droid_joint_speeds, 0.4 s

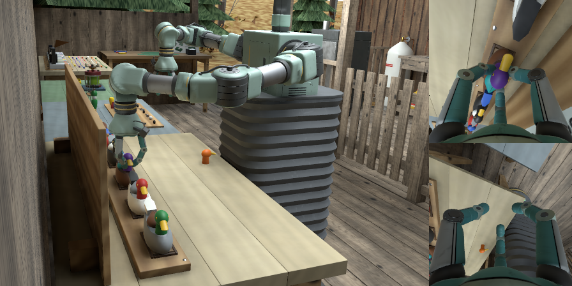R joints 110 77 -102 131 -119 113 24, 340 -362 183, 0 0 -100, -99 13 0, 47, tips 0 -31 147, 27 16 147, -27 16 147. L joints 81 30 -80 65 -132 110 51, 614 223 90, -2 -5 -100, 62 78 -5, 15, tips 0 14 144, 14 -9 145, -13 -9 145. Torso joints 407. Base. Camera 830 1421 507, -36 -89 -28, -93 36 4

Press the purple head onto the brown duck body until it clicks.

[0.00, -0.01, 0.00, -0.01, 0.00, 0.00, 0.00, 0.67, 0.000, 0.000, 0.000, 0.000, 0.000, 0.000, 0.000, 0.000, 0.000, -0.07, -0.03, 0.00, -0.06, 0.00, -0.07, 0.00, 0.80, 0.000, 0.000, 0.000, 0.000, 0.000, 0.000, 0.000, 0.000, 0.000, 0.000, 0.000, 0.000, 0.000]
